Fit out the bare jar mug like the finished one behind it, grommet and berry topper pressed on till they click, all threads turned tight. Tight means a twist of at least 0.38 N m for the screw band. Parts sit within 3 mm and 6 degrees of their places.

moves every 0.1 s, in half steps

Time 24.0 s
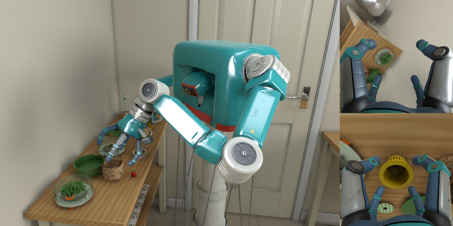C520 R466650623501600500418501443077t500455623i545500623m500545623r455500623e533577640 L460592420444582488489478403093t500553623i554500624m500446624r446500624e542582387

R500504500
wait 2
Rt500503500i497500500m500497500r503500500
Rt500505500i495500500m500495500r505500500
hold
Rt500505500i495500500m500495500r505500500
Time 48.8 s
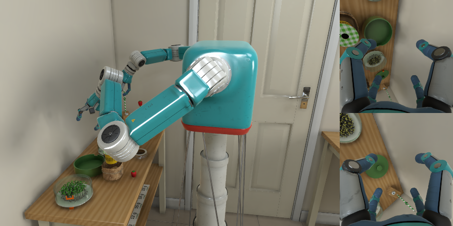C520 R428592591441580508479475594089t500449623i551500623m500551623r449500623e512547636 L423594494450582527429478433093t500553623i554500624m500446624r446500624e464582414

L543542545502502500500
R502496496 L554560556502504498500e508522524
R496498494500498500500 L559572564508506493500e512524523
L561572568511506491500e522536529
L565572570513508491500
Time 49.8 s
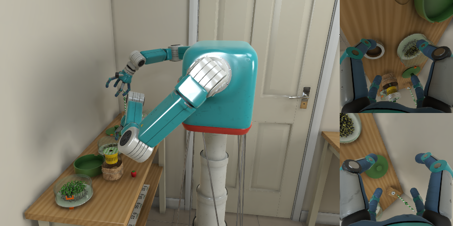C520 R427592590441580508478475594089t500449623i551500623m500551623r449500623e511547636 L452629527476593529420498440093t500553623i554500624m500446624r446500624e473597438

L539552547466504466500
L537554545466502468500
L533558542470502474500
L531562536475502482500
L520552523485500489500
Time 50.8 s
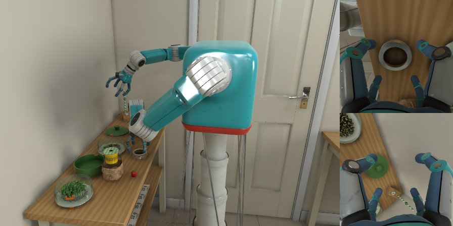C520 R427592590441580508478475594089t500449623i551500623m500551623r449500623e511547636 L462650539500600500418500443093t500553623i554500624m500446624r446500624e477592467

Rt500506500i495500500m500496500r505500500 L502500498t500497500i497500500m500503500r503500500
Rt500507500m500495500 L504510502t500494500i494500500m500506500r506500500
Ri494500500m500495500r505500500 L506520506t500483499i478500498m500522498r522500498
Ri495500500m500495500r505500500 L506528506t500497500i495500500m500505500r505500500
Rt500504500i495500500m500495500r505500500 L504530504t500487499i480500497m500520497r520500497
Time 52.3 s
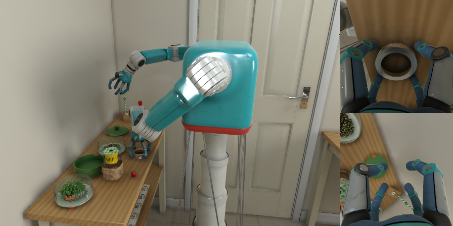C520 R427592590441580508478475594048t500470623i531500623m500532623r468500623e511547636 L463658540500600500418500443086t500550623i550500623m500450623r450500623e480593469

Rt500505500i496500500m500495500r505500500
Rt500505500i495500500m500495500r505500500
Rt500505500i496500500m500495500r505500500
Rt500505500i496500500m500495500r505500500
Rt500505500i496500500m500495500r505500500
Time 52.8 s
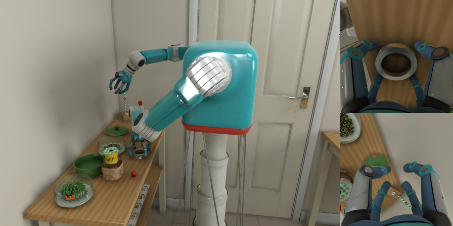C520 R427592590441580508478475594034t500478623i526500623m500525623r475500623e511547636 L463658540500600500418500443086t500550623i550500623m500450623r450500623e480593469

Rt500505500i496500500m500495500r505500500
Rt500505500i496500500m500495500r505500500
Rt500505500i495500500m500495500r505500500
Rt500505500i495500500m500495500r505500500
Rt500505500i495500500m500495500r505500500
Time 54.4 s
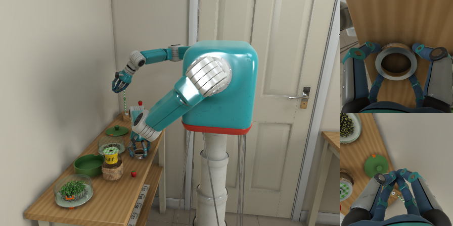C520 R427592590441580508478475594000t500495624i509500625m500506625r492500625e511547636 L463658540500600500418500443074t500544623i543500623m500457623r457500623e480593469

Lt500495500i495500500m500505500r505500500
Lt500495500i495500500m500505500r505500500
Ri493500496 Lt500499500i499500500m500500501r500500501
Lt500488498i482500497m500518497r518500497
Rt500506497 Lt500477494i466500489m500534489r534500489
Rr509500495 L502494498t500469489i457500481m500544480r544500480
Rm500492495 L502478498m500542480
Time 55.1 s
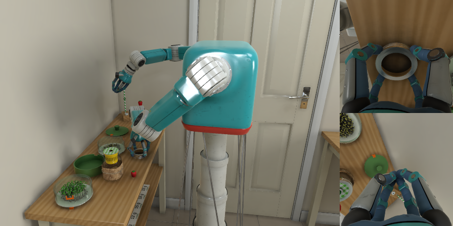C520 R427592590441580508478475594000t500495624i509500624m500506625r492500625e511547636 L463657540500600500418500443067t500540623i540500623m500460623r460500623e480593469

Rt500505497 L500454496
L491422483r542500481
R504500496 L481400463e453480453
R507506483t500505497m500492496r508500496 L470396440e443474436
R514518467i494500497 L462404422502500498500e438464422
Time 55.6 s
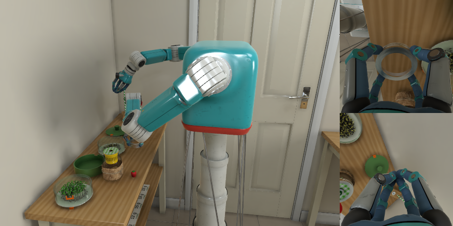C520 R427593589441580508478475594000t500495624i509500624m500506624r492500625e510547636 L459637532499600500418499443066t500540623i540500623m500460623r460500623e470589459

R526534442498500500500 L458414411e442458412
R537548421494502498500 L453422401e445448404
R540556411488500499500 L453432397e449434399
R540558409484498497500 L450440395e463440398
R540556411482498497500 L455460399e485464407
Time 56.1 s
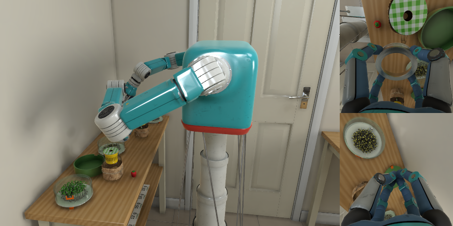C520 R436606569442581501478483596000t500495624i509500624m500506624r492500625e505559629 L446618505500600500418500443066t500540623i540500623m500460623r460500623e456575433

R542556413480498497500t500504497r507500496 L460480411500500500500
R540554415476496498500 L474504444
R536552419472494498500e510558475 L490520475
R531546432466492500500e523554488 L500514494
R528540440458490501500e540552501 L500504500
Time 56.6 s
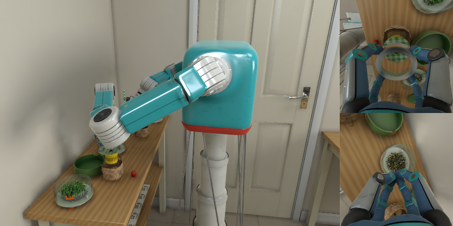C520 R445621546444580479473507596000t500495623i509500624m500506624r492500624e507575622 L439619492501600500418501443066t500540623i540500623m500460623r460500623e457573421

R524536446452488501500m500493496e549550507
R521534450450488504500e551548506
R519534453450488506500
R518532449450486508500r507500496
R518534445452486507500
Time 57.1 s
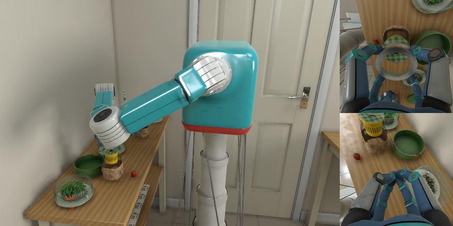C520 R451631531446559440462547580000t500495623i509500624m500506624r492500624e519588622 L439619492501600500418501443066t500540623i540500623m500460623r460500623e457573421

R516536441454488507500
R511538435462492507500
R503536436470494506500
R496524448484496503500
R492512467494498502500i495500496
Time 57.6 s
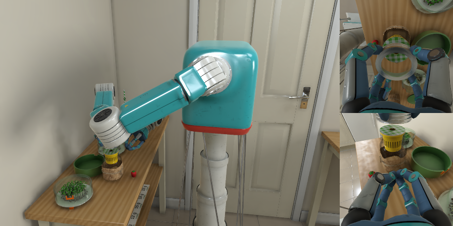C520 R452640515448535422454566560000t500495623i509500624m500506624r492500624e520598611 L439619492500600500418501443066t500540623i540500623m500460623r460500623e457573421

R495504484
Rr506500496
Rt500504497
hold
Rr506500497 L502500498
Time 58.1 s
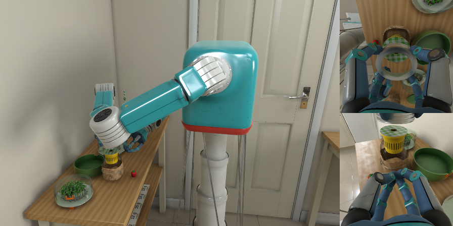C520 R451641513448534421454566559000t500495623i509500623m500506624r491500624e519599609 L439619492500600500418501443066t500540623i540500623m500460623r460500623e457573421

Ri494500498 L502506494
L501512488
L501520488
L501526492
Rt500504498 L502528496
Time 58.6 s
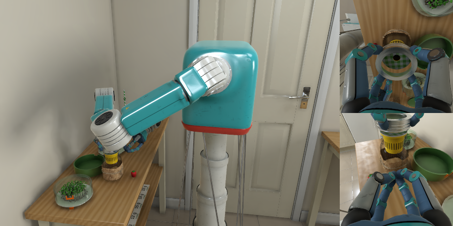C520 R451641513448534421454566559000t500495623i509500624m500506624r491500624e519599609 L439624490501600500418501443066t500540623i540500623m500460623r460500623e459575419

L502522498
L500514500
L500508500
hold
hold
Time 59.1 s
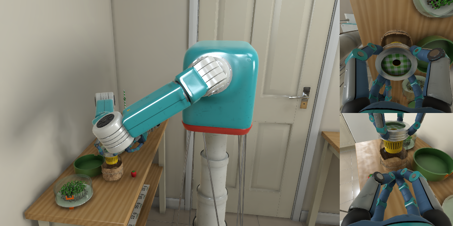C520 R451641513448534422454566559000t500495623i509500624m500506624r491500624e519599609 L439628490500600500418501443066t500540623i540500623m500460623r460500623e459577419

R498500498
R495502492 L502502500
R491504485
R486506479
R484508473500500498500 L500502500500502500500
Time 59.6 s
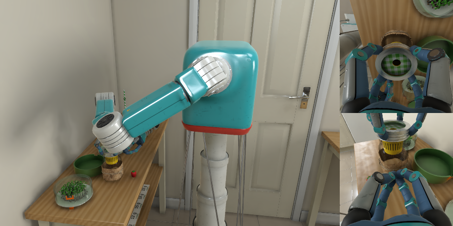C520 R449642510448534421454566559000t500495623i509500624m500506624r491500624e517599606 L439628489500600500418500443066t500540623i540500623m500460623r460500623e460577419

R484510471 L500502500500522500500
R484508475 L500502500500546500500
R489506483 L502502500500570500500
R493502488 L500502500502588500500
L500502500502596500500
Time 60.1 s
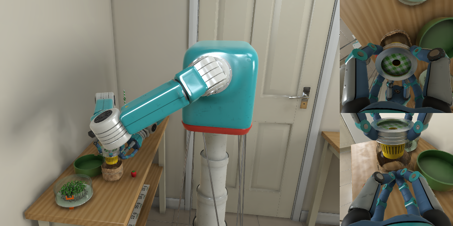C520 R446645504449534421455567559000t500495623i509500623m500506624r491500624e513600600 L439628489500600500401500488066t500540623i540500623m500460623r460500623e458573418

R498498498i495500497 L502502500502598502500
L502502500502598502500
L500502500500598500500
L500500500500598500500
L500500500502600500500
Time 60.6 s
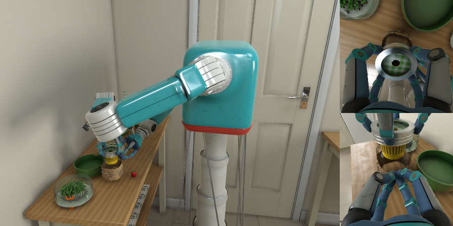C520 R445645504448534421455567559000t500495623i509500623m500505624r491500624e513600599 L439628489500600499429501570066t500540623i540500623m500460623r460500623e455568419

L500500500502600500500
L500500500502598500500
L502500500502598500500
L502500500502598502500
L500500500502598502500
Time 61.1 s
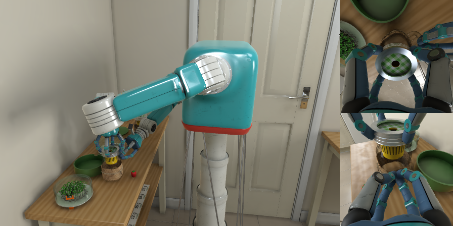C520 R445645504448534421455567559000t500495623i509500623m500505624r491500624e513600599 L439629489499600499513501599066t500540623i540500623m500460623r460500623e453562419

L500500500502598500500
L500500500502598500500
L500500502502596500500
L502500502500598500500
L502500502502598500500
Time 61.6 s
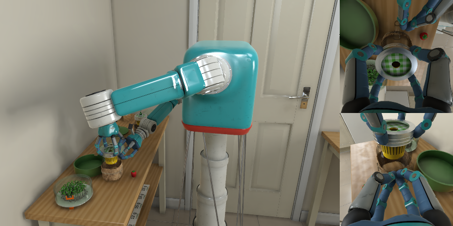C520 R445645504448534421455567559000t500495623i509500623m500505624r491500624e513600599 L439629489499600499586501551066t500540623i540500623m500460623r460500623e452558420

L502500502502598500500
L502498500502598500500
L500498502502598500500
L500498502502594502500
L502498502500580502500
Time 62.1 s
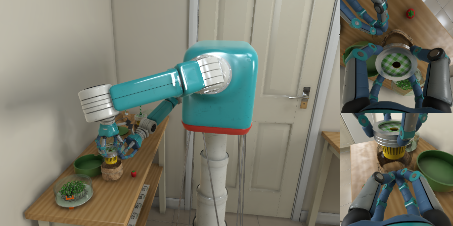C520 R445645504448534421455567559000t500495623i509500623m500505624r491500624e513600599 L439629489499600500594501465066t500540623i540500623m500460623r460500623e451555420

L502498500500560500500
L502498502500532500500
hold
L502498500502502500500
hold
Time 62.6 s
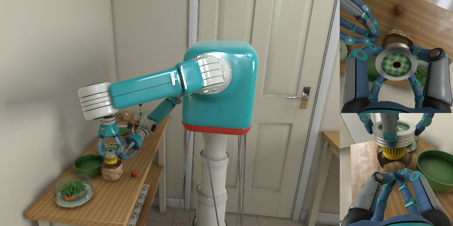C520 R445645504448534421455567559000t500495623i509500623m500505624r491500624e513600599 L439629489499600500580501440066t500540623i540500623m500460623r460500623e451554420

hold
Lt500478493i467500488m500533488r533500488
Lt500492499i488500498m500512498r512500498
Lt500501500i501500500m500499500r499500500
Lt500502500i502500500m500498500r498500500
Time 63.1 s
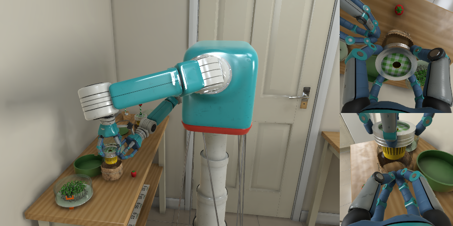C520 R445645504448534421455567559000t500495623i509500623m500505624r491500624e513600599 L439629490499600501580501440069t500541623i541500623m500459623r459500623e451554420

Rm500494496 Lt500503500i503500500m500498500r497500500
Lt500504500i504500500m500497500r497500500
Rt500503498i495500498 Lt500506500i506500500m500494500r494500500
Rm500494497
Lr497500500
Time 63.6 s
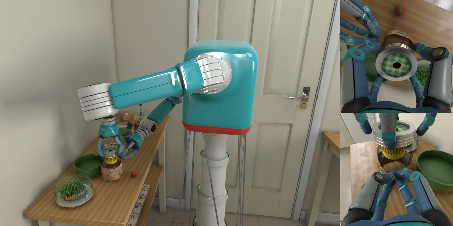C520 R445645504448534421455567559000t500494623i509500623m500506623r491500624e513600599 L439629490499600501580501440081t500547623i547500623m500453623r453500623e451554420

Lm500499500
L502498500498496500500
L502498500498476498500
L500496500500452498500
L502496500500424498500
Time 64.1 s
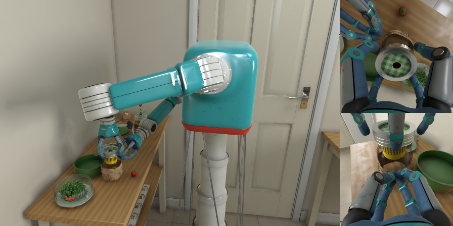C520 R445645504448534421455567559000t500494623i509500623m500506623r491500624e513600599 L439629490500600500590500456083t500548623i548500623m500452623r452500623e451554420

L502498498500404500500
L502498498500398500500
L502498498500396500500
Ri495500497 L502498500500394498500
L502498500500394498500
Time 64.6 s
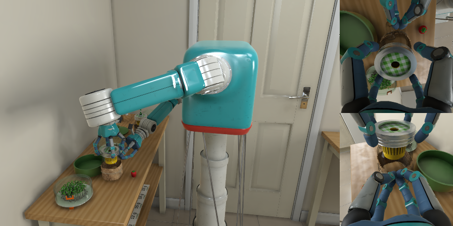C520 R445645504448534421455567559000t500494623i509500623m500506623r491500624e513600599 L439629489500600500588500547083t500548623i548500623m500452623r452500623e452558419

L502498500498394500500
L502496500498394500500
L502498498500396498500
L502498498500396500500
L502498498500394500500
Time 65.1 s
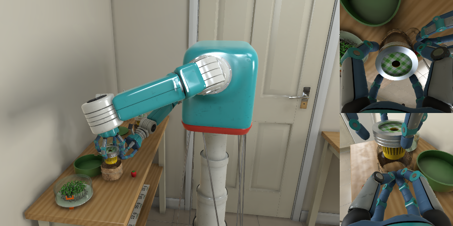C520 R445645504448534421455567559000t500494622i509500623m500506623r491500624e513600599 L439629489500600500510500600083t500548623i548500623m500452623r452500623e453563418

L502498500500394500500
L502498500498394498500
L502498500498396498500
L502498500500394500500
L502498500500394500500
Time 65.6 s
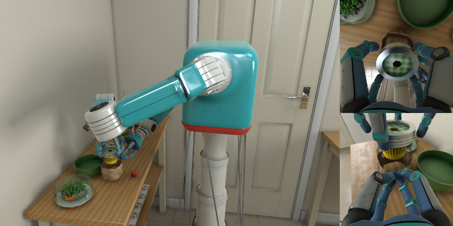C520 R445645504448534421455567559000t500494622i509500623m500506623r491500624e513600599 L439629489500600500422500563083t500548623i548500623m500452623r452500623e455568418

L504498500498394500500
L502498498498396500500
L502498500500396500500
L502498500500398500500
Rt500504498 L502498500498414498500e512528505
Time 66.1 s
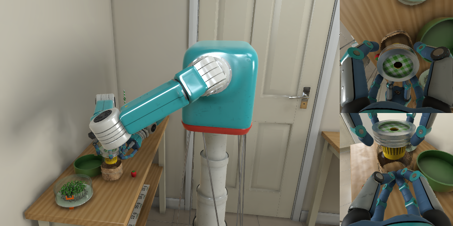C520 R445645504448534421455567559000t500494622i509500623m500506623r491500624e513600599 L439629489499600500405500470083t500548623i548500623m500452623r452500623e458574418

L502498500498436500500
L502498500500464500500
hold
hold
hold
Rm500493497 Lt500494500i495500500m500505500r505500500
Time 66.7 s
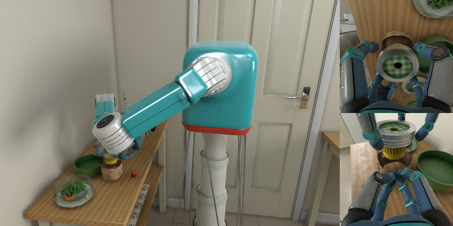C520 R445645504448534421455567559000t500495622i509500623m500506623r491500624e513600599 L439629489500600500418500443083t500548623i548500623m500452623r452500623e460577419

hold
Li495500500m500505500r505500500
Lt500495500i495500500m500505500r500500499
Lt500495500i495500500m500505500r499500500
Lt500500501i495500500m500505500
Lt500501500i495500500m500500499
Li495500500m500499500
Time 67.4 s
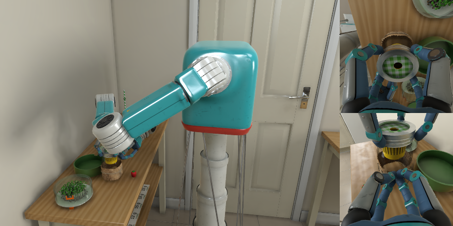C520 R445645504448534421455567559000t500494623i509500623m500505624r491500624e513600599 L439629489500600500418500443072t500543623i539500623m500458623r454500623e460577419

Lt500499500i499500500m500501500r501500500
Lt500487498i483500496m500518497r518500498
Ri494500497 Lt500475494i468500488m500534489r535500491
Lt500468488i458500479m500543480r544500482
L502498500500512500500
L502498498500534500500m500542481r542500483
Ri494500498 L500498498500562500500t500470489i460500480
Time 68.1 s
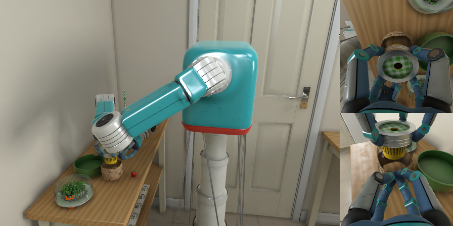C520 R445645504449534421455567559000t500494623i509500623m500505624r491500624e513600599 L439629489500600500409500458066t500540623i536500623m500460623r457500623e459576419

L500498498502584500500
L500498500502596500500
L498498500502602500500
L498498500502604500500
L498498500502602502500
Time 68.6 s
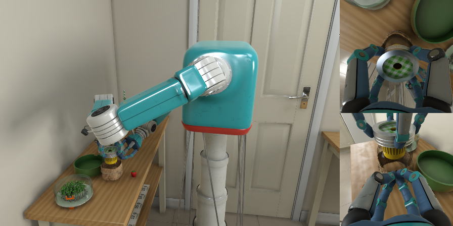C520 R445645504448534421455567559000t500494623i509500624m500506624r491500624e513600599 L438630489500600500411500546066t500540623i536500623m500460623r457500623e456570418

L498498502502602502500
L500498502502604500500
Rm500494496 L500498502502602500500
Ri495500497 L500498502502602500500
L500498502502604500500
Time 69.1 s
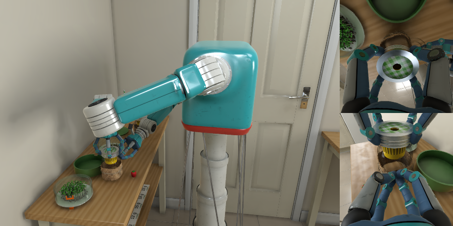C520 R445645504448534421455567559000t500494623i509500623m500506623r491500624e513600599 L438630490500600499487501599066t500540623i536500623m500460623r457500623e454565419

L500498504502604500500
L500498504502602500500
L502500504502602500500
Rt500503498 L502500504502602500500
L502500502502602500500
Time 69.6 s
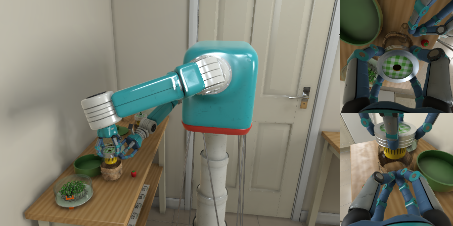C520 R445645504448534421455567559000t500494622i509500623m500506623r491500624e513600599 L438631490500600499574501568066t500540623i536500623m500460623r457500623e452560421

L504500502502602500500
L504500502502604500500
L504500502502592500500
L502500502502574500500
Rm500494497 L502500502502550500500
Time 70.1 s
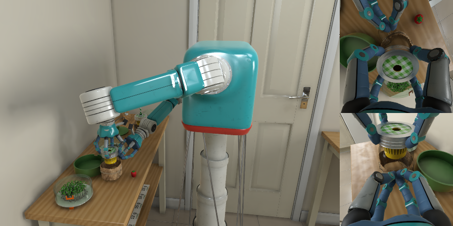C520 R446645504449534421454567559000t500494622i508500623m500506623r491500624e513600599 L438631491500600499600500493066t500540623i536500623m500460623r457500623e451557422

hold
hold
Ri496500498 L506500502500502498500
hold
hold
L506502500502532498500
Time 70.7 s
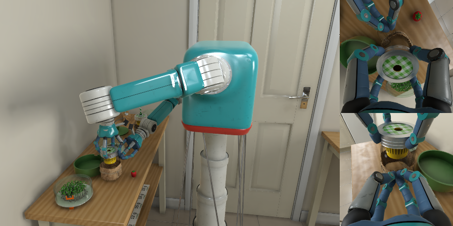C520 R446645504449534421454567559000t500494622i508500623m500506623r491500624e514600599 L438631491499600499599500488066t500540623i536500623m500460623r457500623e451557422

L506504500502560498500m501542481
Rt500503498i497500498 L508506499500546498500m501542481
R494498504502502500500m500494497 Lm501542481r542499483
Rt500503498 Lt500471489i460499480m501542481r542499483
Rm500495497r507500497 Li460499480m501542481r542499483
